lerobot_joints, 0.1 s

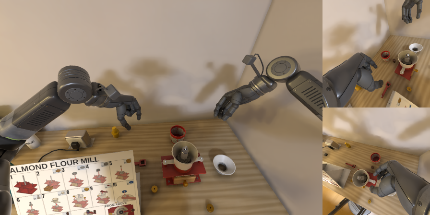R joints 82 36 -64 78 102 -87 38, 495 -110 353, -59 39 -71, 81 36 -47, 30, tips 15 24 125, 21 71 126, 4 65 124, -13 66 121, -28 70 109. L joints 53 62 -32 129 76 -83 46, 389 202 349, -7 -25 -97, -97 26 1, 26, tips 15 -18 124, 15 -75 126, 6 -43 74, -10 -40 66, -21 -39 60. Torso joints 350. Base. Camera 80 21 693, 75 19 -63, 24 -97 0
{"right_j1.pos": 82.1, "right_j2.pos": 35.7, "right_j3.pos": -63.9, "right_j4.pos": 77.6, "right_j5.pos": 102.1, "right_j6.pos": -87.3, "right_j7.pos": 37.8, "right_grip.pos": 31, "right_thumb_x.pos": 15.3, "right_thumb_y.pos": 23.6, "right_thumb_z.pos": 124.9, "right_index_x.pos": 21.0, "right_index_y.pos": 71.3, "right_index_z.pos": 126.4, "right_middle_x.pos": 4.2, "right_middle_y.pos": 65.3, "right_middle_z.pos": 123.7, "right_ring_x.pos": -12.6, "right_ring_y.pos": 66.2, "right_ring_z.pos": 120.9, "right_little_x.pos": -27.5, "right_little_y.pos": 69.6, "right_little_z.pos": 109.2, "left_j1.pos": 53.4, "left_j2.pos": 61.9, "left_j3.pos": -31.5, "left_j4.pos": 129.4, "left_j5.pos": 76.5, "left_j6.pos": -83.2, "left_j7.pos": 45.9, "left_grip.pos": 27, "left_thumb_x.pos": 14.6, "left_thumb_y.pos": -18.3, "left_thumb_z.pos": 124.3, "left_index_x.pos": 14.9, "left_index_y.pos": -75.5, "left_index_z.pos": 125.6, "left_middle_x.pos": 6.4, "left_middle_y.pos": -43.2, "left_middle_z.pos": 74.1, "left_ring_x.pos": -9.7, "left_ring_y.pos": -40.3, "left_ring_z.pos": 66.1, "left_little_x.pos": -21.5, "left_little_y.pos": -39.1, "left_little_z.pos": 59.6, "t1.pos": 349.6, "forward.pos": 0.0, "left.pos": 0.0, "turn_left.pos": 0.0}

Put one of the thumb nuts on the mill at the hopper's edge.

{"right_j1.pos": 82.1, "right_j2.pos": 35.7, "right_j3.pos": -63.9, "right_j4.pos": 77.6, "right_j5.pos": 102.1, "right_j6.pos": -87.3, "right_j7.pos": 37.8, "right_grip.pos": 63, "right_thumb_x.pos": 15.3, "right_thumb_y.pos": -8.4, "right_thumb_z.pos": 123.9, "right_index_x.pos": 16.0, "right_index_y.pos": 102.3, "right_index_z.pos": 124.4, "right_middle_x.pos": 6.2, "right_middle_y.pos": 43.3, "right_middle_z.pos": 85.7, "right_ring_x.pos": -10.6, "right_ring_y.pos": 38.2, "right_ring_z.pos": 84.9, "right_little_x.pos": -21.5, "right_little_y.pos": 42.6, "right_little_z.pos": 89.2, "left_j1.pos": 53.4, "left_j2.pos": 61.9, "left_j3.pos": -31.5, "left_j4.pos": 129.4, "left_j5.pos": 76.5, "left_j6.pos": -83.2, "left_j7.pos": 45.9, "left_grip.pos": 27, "left_thumb_x.pos": 14.8, "left_thumb_y.pos": -18.1, "left_thumb_z.pos": 124.3, "left_index_x.pos": 14.9, "left_index_y.pos": -75.4, "left_index_z.pos": 125.2, "left_middle_x.pos": 6.3, "left_middle_y.pos": -43.3, "left_middle_z.pos": 73.6, "left_ring_x.pos": -9.8, "left_ring_y.pos": -40.5, "left_ring_z.pos": 65.5, "left_little_x.pos": -21.3, "left_little_y.pos": -39.2, "left_little_z.pos": 59.6, "t1.pos": 349.6, "forward.pos": 0.0, "left.pos": 0.0, "turn_left.pos": 0.0}
